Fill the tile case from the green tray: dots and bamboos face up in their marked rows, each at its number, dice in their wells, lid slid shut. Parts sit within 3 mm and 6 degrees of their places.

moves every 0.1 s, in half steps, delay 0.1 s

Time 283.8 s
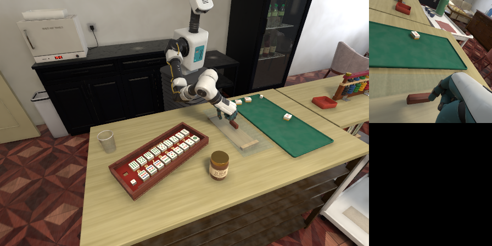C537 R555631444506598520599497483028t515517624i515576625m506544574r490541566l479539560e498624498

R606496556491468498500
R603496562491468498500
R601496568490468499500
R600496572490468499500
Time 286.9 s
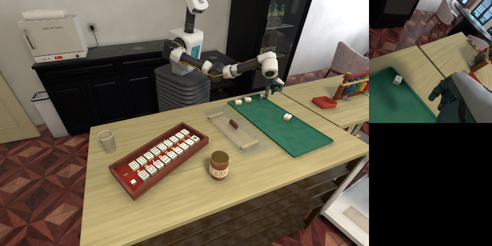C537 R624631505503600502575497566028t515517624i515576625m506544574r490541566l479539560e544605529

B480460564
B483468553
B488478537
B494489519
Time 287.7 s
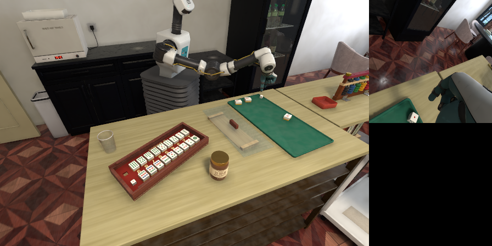C537 R623631524502600503561497579028t515517624i515576625m506544574r490541566l479539560e540604533

hold
hold
R497498503
hold
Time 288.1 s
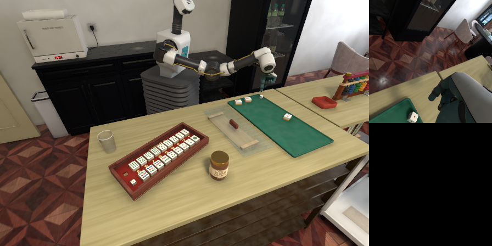C537 R622631524502600503561496579028t515517624i515576625m506544574r490541566l479539560e540604533

hold
hold
R500530503t500505500i500496500
R504558504
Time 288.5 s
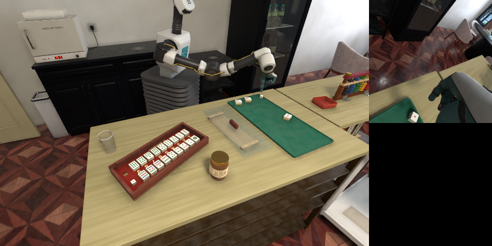C537 R622631524502600503561496579028t515517624i515576625m506544574r490541566l479539560e540605533

R503564503t500505500i500496500
R501536501t500505500i500496500
R497524503t500504500i500496500
R497520503t500504500i500496500
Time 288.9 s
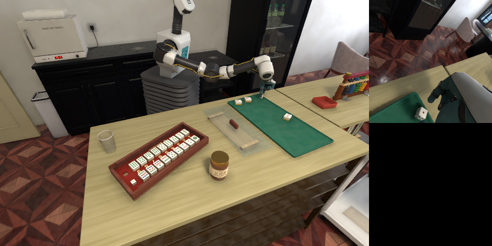C537 R623642524502600503561497579019t515524625i516571625m506544574r490541566l479539560e539608533

Ri500498500
R499502501t500507499i500493499m500500499r500500499l500500499
Rt500502499i500498499m500500501r500499500l500499500
Rt500507498i500493498m500500499r500500499l500500499
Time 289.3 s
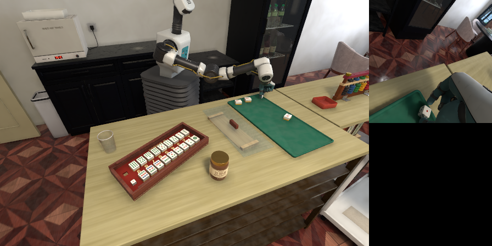C537 R623644524502600503561496579011t515529624i516566625m506544573r490541566l479539559e539609533

Rt500497501i499502501m500500501r500500501l500500501
Rt500501501i499500501
Rt500501501i500499501
Rt500505500i500496500
Rt500505500i500495500
Rt500505500i500495500
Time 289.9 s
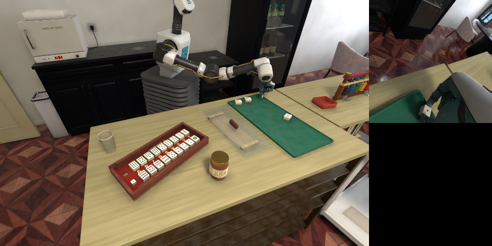C537 R623644524502600503561496579005t515533625i515563626m506544574r490540566l478539560e539609533

Rt500501500i500499500
Rt500506498i501494498m500500499r500500499l501500499
Rt501511496i502489496m500500497r500500497l501500497
Rt501514495i502486495
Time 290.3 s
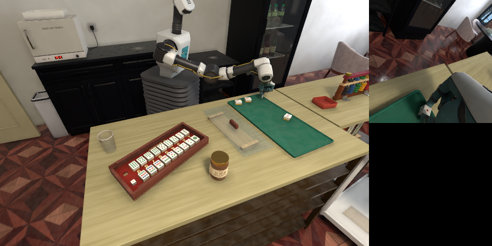C537 R623644524502600503561496579004t515534624i516561625m506544573r490540565l479539559e539609533

Rm500500497r500500497l501500497
Rt501514495m500500497r500500497l501500497
Rm500500497r500500497
R499494504m500500497r500500497l500500498
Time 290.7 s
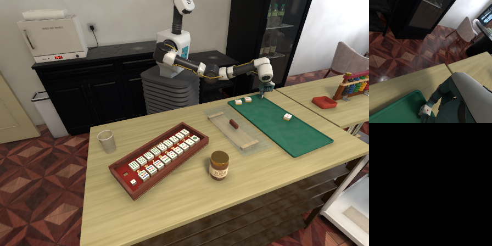C537 R623644524502600503561496579003t515535624i515561625m506544569r490540561l479539555e539609533

R499490504m500500497r500500497l500500498
R497478503
R497458500m500500497r500501497l500501498
R487438491497506497500
